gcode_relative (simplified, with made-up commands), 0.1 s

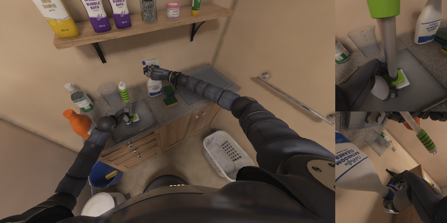R 742 -21 1118, 94 32 8, -32 95 -1, 46, tips 16 17 125, 25 75 125, 7 80 125, -10 43 56, -22 42 51. L 537 152 907, 12 -40 -91, -95 -30 1, 48, tips 16 -15 124, 21 -78 125, 4 -77 126, -12 -77 122, -28 -89 109. Base. Head -10 54. Camera 125 -12 1511, 58 -10 -81, -17 -99 0

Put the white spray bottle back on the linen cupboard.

T1 G91 G1 X0.2 Y-0.4 Z-5.2 A0.0 B0.0 C0.0 S30.8
T2 G91 G1 X0.0 Y0.0 Z0.0 A0.0 B0.0 C0.0 S33.1
